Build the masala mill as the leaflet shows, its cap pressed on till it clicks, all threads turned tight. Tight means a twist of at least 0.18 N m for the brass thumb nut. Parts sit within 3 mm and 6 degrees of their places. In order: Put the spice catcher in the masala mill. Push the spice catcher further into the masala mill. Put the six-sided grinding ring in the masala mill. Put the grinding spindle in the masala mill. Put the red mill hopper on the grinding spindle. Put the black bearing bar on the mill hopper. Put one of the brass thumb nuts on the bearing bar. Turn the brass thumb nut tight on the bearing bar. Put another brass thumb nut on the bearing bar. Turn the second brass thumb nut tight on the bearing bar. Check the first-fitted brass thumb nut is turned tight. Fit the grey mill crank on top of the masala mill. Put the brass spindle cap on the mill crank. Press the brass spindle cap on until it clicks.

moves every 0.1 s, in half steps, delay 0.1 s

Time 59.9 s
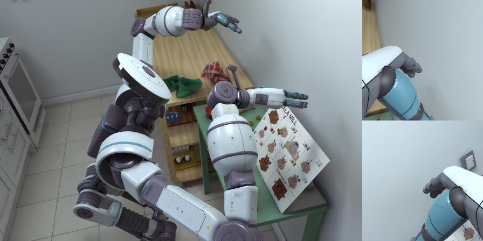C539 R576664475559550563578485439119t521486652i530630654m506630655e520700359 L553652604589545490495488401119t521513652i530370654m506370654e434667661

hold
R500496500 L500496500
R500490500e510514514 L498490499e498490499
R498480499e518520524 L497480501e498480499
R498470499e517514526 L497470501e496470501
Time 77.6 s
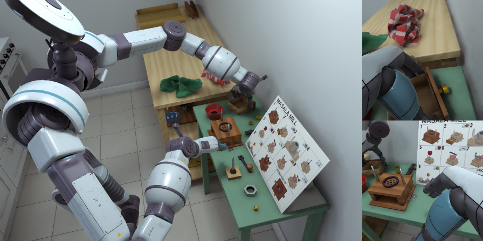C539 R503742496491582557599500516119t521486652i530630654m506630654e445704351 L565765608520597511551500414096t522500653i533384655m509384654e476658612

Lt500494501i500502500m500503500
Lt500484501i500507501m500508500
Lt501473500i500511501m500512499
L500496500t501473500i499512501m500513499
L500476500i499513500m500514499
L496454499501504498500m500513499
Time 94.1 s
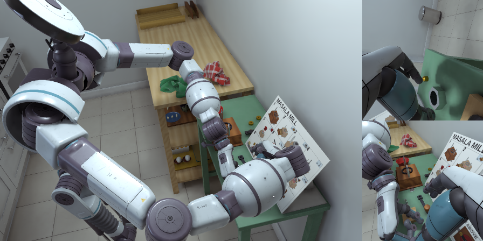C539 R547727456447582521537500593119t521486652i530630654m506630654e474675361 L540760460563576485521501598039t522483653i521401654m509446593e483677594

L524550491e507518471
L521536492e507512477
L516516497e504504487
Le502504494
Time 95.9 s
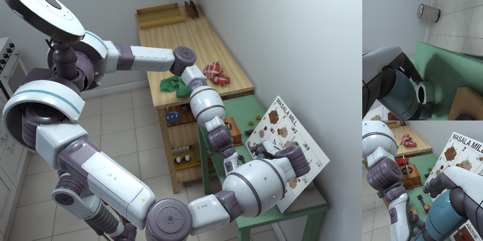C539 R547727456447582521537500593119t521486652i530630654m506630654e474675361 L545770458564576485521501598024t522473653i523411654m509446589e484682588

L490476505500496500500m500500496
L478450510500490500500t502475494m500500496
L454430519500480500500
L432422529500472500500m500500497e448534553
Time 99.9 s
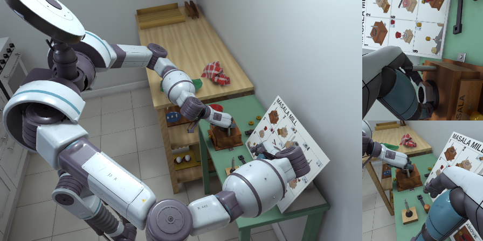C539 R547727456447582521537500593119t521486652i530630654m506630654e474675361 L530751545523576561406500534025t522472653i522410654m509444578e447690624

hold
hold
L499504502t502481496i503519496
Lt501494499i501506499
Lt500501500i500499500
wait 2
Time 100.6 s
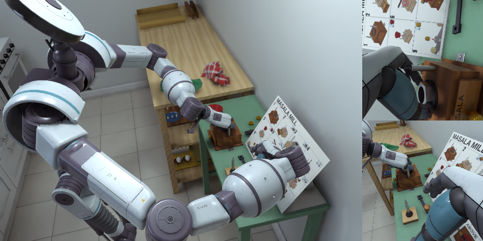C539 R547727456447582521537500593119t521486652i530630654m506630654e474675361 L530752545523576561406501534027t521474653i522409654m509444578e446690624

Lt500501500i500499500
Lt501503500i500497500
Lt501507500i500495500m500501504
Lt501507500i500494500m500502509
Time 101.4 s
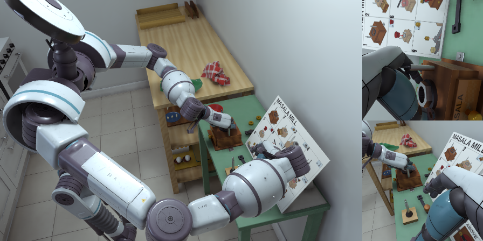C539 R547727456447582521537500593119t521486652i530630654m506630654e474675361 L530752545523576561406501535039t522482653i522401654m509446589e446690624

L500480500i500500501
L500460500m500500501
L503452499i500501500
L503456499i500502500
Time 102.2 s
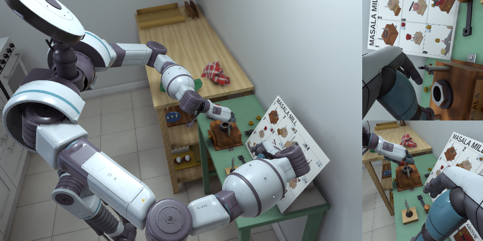C539 R547727456447582521537500593119t521486652i530630654m506630654e474675361 L530742545523576561406501535036t521481653i521403655m509446593e447687626

L497476489500510500500i500503500e501480509
L494454477498524499500t501496501i501506500e496464520
L494438467497534497500t500492501i501509500e489458528
L489444461496538499500t500490500i501511500
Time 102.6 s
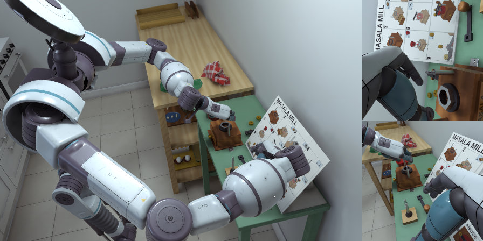C539 R548727456447582521537500593119t521486652i530630654m506630654e474675361 L530736542530576558410502544031t521479653i522407655m509446593e447684627

L490450451496540499500t500489500i501507500
L493460443494542498500t500496500i501505500
L492476432494542500500t500497500
L492484426494540500500t500499499i500504499
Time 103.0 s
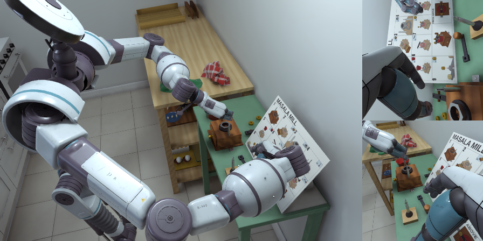C539 R547727456447582521537500593119t521486652i530630654m506630654e474675361 L529727531546577545426504568017t521469654i523416655m509446593e445678631

L491492420496540499500t501494498i501508498m500500498e517494493
L490498419496540499500t500499500i499500500m500499500e519496491
L488500417494542500500i500497501e521498488
L488504417494542500500m500500501e521500486
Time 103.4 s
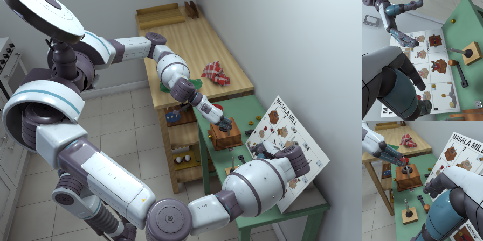C539 R547727456447582521537500593119t521486652i530630654m506630654e474675361 L527725514557577529448507585012t522466653i523420654m509446592e448677630

L491506420494542500500i500499500
L492512424496542501500
L492528431495542503500
L496542440495540503500
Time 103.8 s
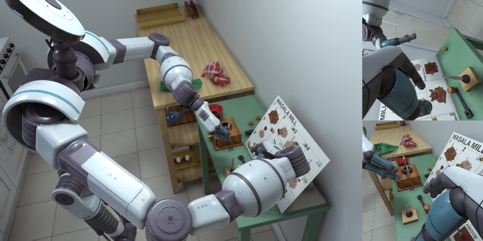C539 R547727456447582521537500593119t521486652i530630654m506630654e474675361 L525727497562578509475509596015t521467653i523418655m509446593e453677627

L499550458496536501500
L499548470496530501500
L498532485496518501500
hold
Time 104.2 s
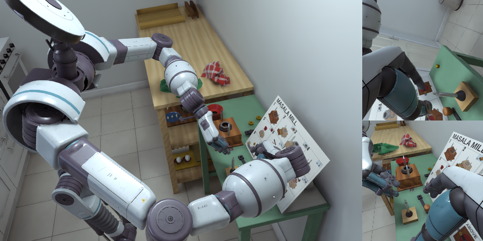C539 R547727456447582521537500593119t521486652i530630654m506630654e474675361 L525736488562578493497512599015t521467653i523418655m509446593e456677624

hold
hold
hold
hold
L506520494
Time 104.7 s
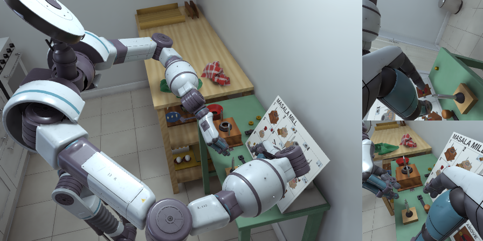C539 R547727456447582521537500593119t521486652i530630654m506630654e474675361 L525737488562578491498513599015t521467653i523418655m509446593e456677624

L512538489502500501500
L515554484
L522554484
L523550488
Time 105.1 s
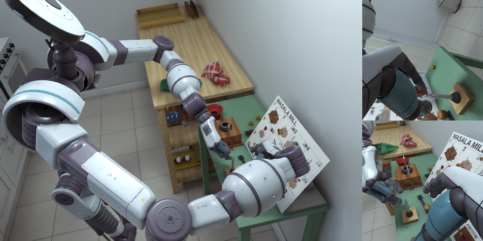C539 R547727456447582521537500593119t521486652i530630654m506630654e474675361 L527743486561579492498512599015t521467653i523418655m509446593e458680621

L521538494
L511520497
hold
hold
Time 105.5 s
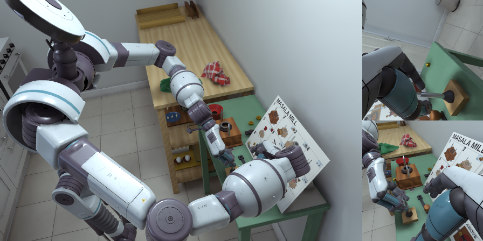C539 R547727456447582521537500593119t521486652i530630654m506630654e474675361 L531751484561579492498512599015t521467653i523418655m509446593e459685618

L500500500
Lt500498500i500501500
L502500501t500494500i500505500
hold
L502500501t500495500i501505500
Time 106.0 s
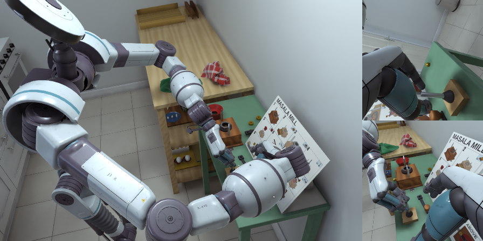C539 R547727456447582521537500593119t521486652i530630654m506630654e474675361 L531751484561579492498512599012t522465653i523419655m509446593e459685618

Lt500496500i501505500
Lt500496500i501505500
Lt499496500i500505500
Lt500499500i500501500
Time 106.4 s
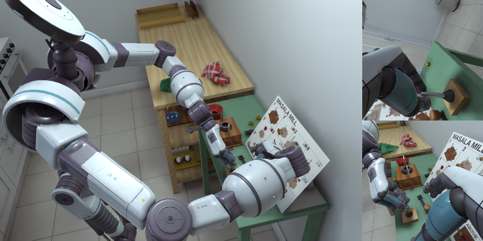C539 R547727456447582521537500593119t521486652i530630654m506630654e474675361 L531751484561579492498512599002t522459653i524426655m509446593e459684618

Lt500495499i500505499m500500499
Lt501490497i502510497m500500496
L500496500t502484494i503516494e504490501
L499476504t501485495m500500496
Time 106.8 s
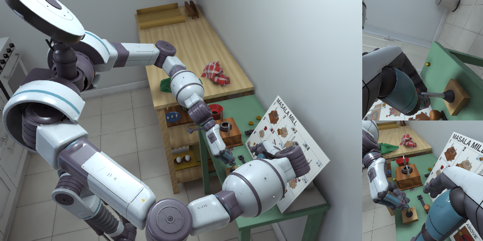C539 R547727456447582521537500593119t521486652i530630654m506630654e474675361 L531751484561579492498512599000t522455653i524429655m509446590e459684618

L493454510m500500496
L467450532t501485495i502515495m500500496
L443458556m500500496
L431466579500498500500m500500496
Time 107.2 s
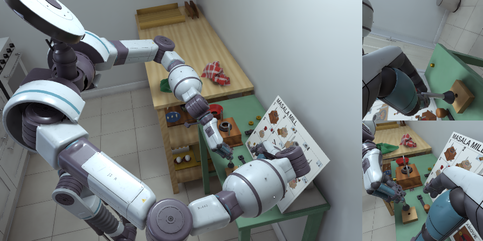C539 R547727456447582521537500593119t521486652i530630654m506630654e474675361 L527743488561579492498512599000t521455653i525430655m509446585e458679621

L437470594
L458472602m500500496
L479472609t502486496i502514495m500499497
L495470611
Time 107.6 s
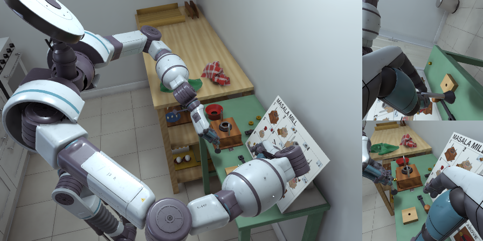C539 R547727456447582521537500593119t521486652i530630654m506630654e474675361 L516737507562578492497512599000t521455653i524430655m509445580e442670636

L504472614t502487496i502513495m500499499
L520472611499498502500i502512496
L536472606t502488496
L552476594502498501500i502511496
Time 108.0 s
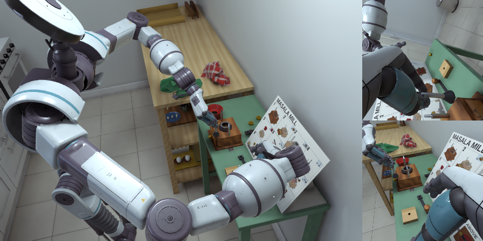C539 R547727456447582521537500593119t521486652i530630654m506630654e474675361 L518731530562578493497512599000t521455653i524430655m509444579e427654647

L562480582t502489497
L554496561e504474501
L538514541
L519520521t502487496i502512496
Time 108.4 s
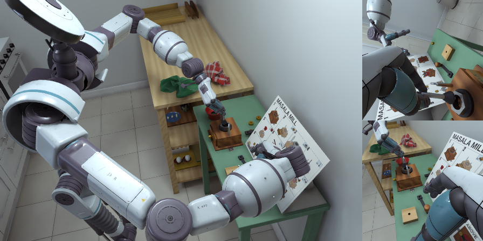C539 R547727456447582521537500593119t521486652i530630654m506630654e474675361 L528729544562578493496512599000t522455653i525430655m509444579e423645649

L506512508
hold
L498500499500498500500
Lt501488496i501511496
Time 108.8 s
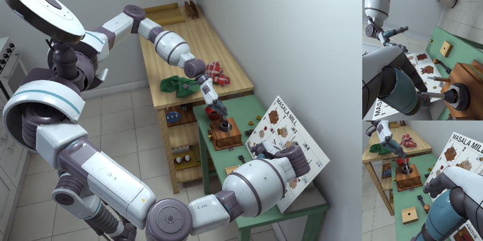C539 R547727456447582521537500593119t521486652i530630654m506630654e474675361 L530731546562578494496511599000t522455653i525430655m509444579e424645649

hold
hold
L500500500498500499500
L500504500496500499500i502512496
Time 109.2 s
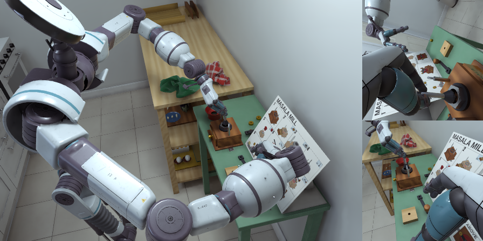C539 R547727456447582521537500593119t521486652i530630654m506630654e474675361 L530731546562579494495512599000t522455653i524429655m509444579e424645649

L500510500
L500516500
L499520497
L498522499
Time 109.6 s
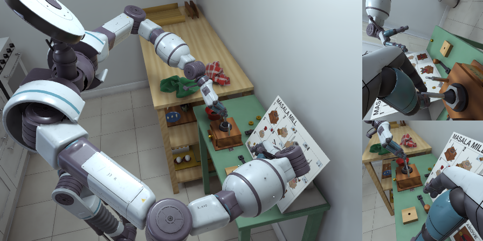C539 R547727456447582521537500593119t521486652i530630654m506630654e474675361 L530733546562578493495513599000t522455653i524429655m509444579e425646648

L500514500
hold
hold
hold
L500508500
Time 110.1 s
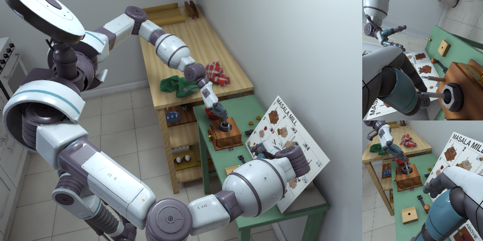C539 R547727456447582521537500593119t521486652i530630654m506630654e474675361 L530736546562578493495513599000t522455653i524429655m509444579e425647648

L500514500
L500512500
hold
hold
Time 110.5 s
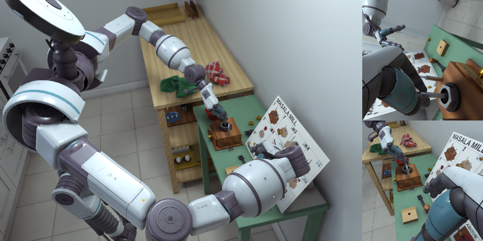C539 R547727456447582521537500593119t521486652i530630654m506630654e474675361 L530738546562578493495513599000t522455653i524429655m509444579e426648648

hold
L500500500t501491497i501509497
Lt500497499i500503499
Lt500501500i500499500
L500498500
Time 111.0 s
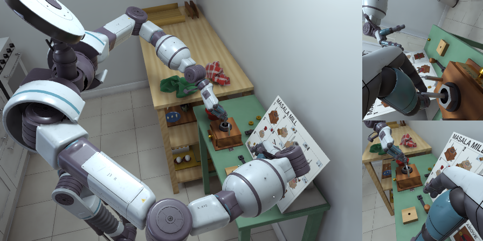C539 R547727456447582521537500593119t521486652i530630654m506630654e474675361 L530738546562578493495513599000t521456653i524429655m509444579e426648648

Lt500501500i500499500
hold
Lt500503500i499497500
Lt500507500i499493500m500501503
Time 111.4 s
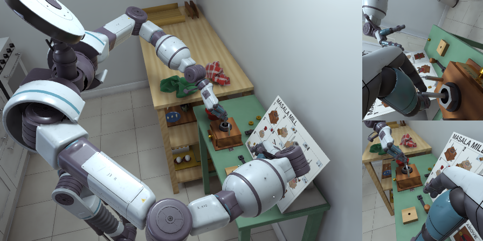C539 R547727456447582521537500593119t521486652i530630654m506630654e474675361 L530738546562578493495513599001t521457653i524427655m509444579e426648648

Lt500507500i499493500m500502505
Lt500504500m500501509
Lm500500508
hold
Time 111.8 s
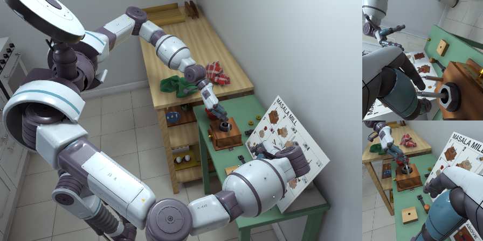C539 R547727456447582521537500593119t521486652i530630654m506630654e474675361 L530738546562578493495513599011t521464653i523420655m509446586e426648648

Lm500500503
Lm500500503
L498498499
L487482502m499500502
L474464504
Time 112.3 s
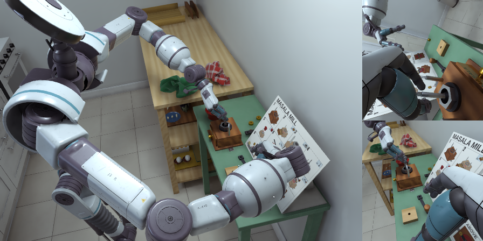C539 R547727456447582521537500593119t521486652i530630654m506630654e474675361 L530737546562578493495513599011t521464653i523420655m509446592e426648648

L467456506m500500501
L467462504
L480478502
hold
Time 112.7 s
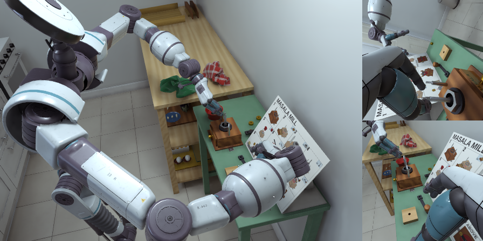C539 R547727456447582521537500593119t521486652i530630654m506630654e474675361 L523729547562578493495513599011t521464653i523420655m509446593e419645650

hold
L503500499
hold
hold
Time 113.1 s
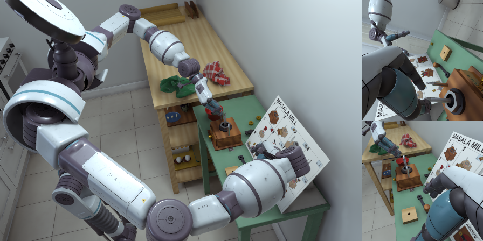C539 R547727456447582521537500593119t521486652i530630654m506630654e474675361 L524729547562578493495513599011t521464653i523420655m509446593e418645651

Lt500505502i500492502m499500505
Lt500520503i502477503m499498523
Lt500534502i506465502m498473550
Lt501538498i506466498m500433553
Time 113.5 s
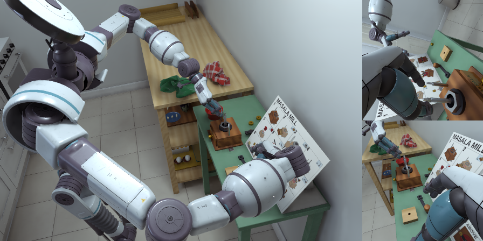C539 R547727456447582521537500593119t521486652i530630654m506630654e474675361 L523729547562578493495513599032t521477656i524403658m508446610e418645651

Lt501529496i508474495m502436533
Lt500517496
Li504493498m501480500
hold
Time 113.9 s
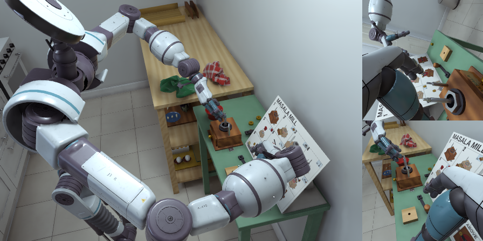C539 R547727456447582521537500593119t521486652i530630654m506630654e474675361 L523729547562578493495513599115t522512652i533374655m509379655e418645651

hold
hold
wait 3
L494500525502502501500t500495502i500503501m500503500
L489500555i500505501m500505500
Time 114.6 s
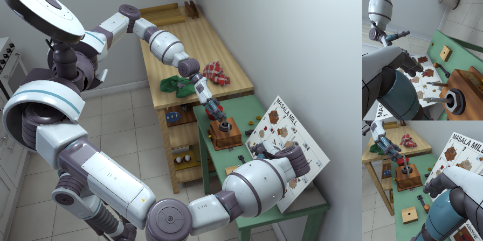C539 R547727456447582521537500593119t521486652i530630654m506630654e474675361 L523729547562578493495513599119t521514652i534370654m509370655e418645651

L482500584504504501500
L477500600506506502500t500497501i499500500m501500500
L476504610506508500500t500492502i500502501m500502501
L476508610506508500500t501500500i500501500m500500499
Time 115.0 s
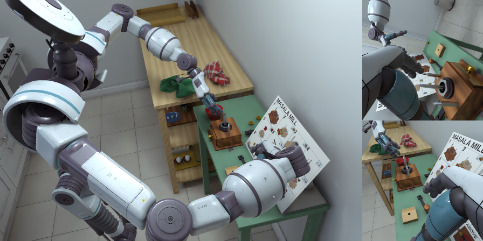C539 R547727456447582521537500593119t521486652i530630654m506630654e474675361 L520729562561579493498510599114t521508653i534374655m509374655e406643653

L479526607508508502500t500496501i500504501m500503500
L482542599508508502500t500490502i500506501m500506500
L485564583508506500500t500484503i500508502m500509501
L487578569508506500500t500489502i500505501m500506501
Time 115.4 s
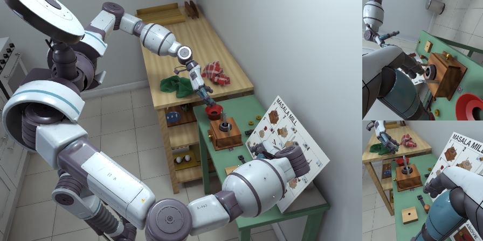C539 R547727456447582521537500593119t521486652i530630654m506630654e474675361 L516733583561579493504506600104t521502655i533379656m509377655e396640655

L491574548508504500500t500512497i500494498m500495499
L495558530506504502500m500493499
L496532511
hold
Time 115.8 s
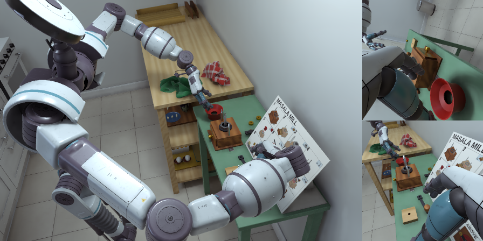C539 R547727456447582521537500593119t521486652i530630654m506630654e474675361 L514747594560579494507502600105t521503655i533378655m509377655e398642654

hold
hold
L505518497
L511538493
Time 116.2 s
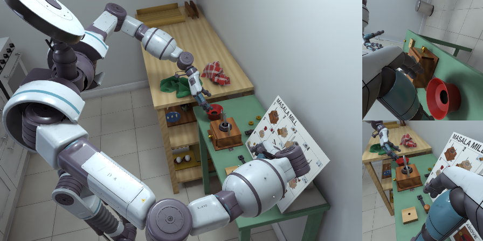C539 R547727456447582521537500593119t521486652i530630654m506630654e474675361 L513749594560580494508501600112t521508653i533376655m509376654e398642654

L516554488
L521556488
L521548492
L520536496
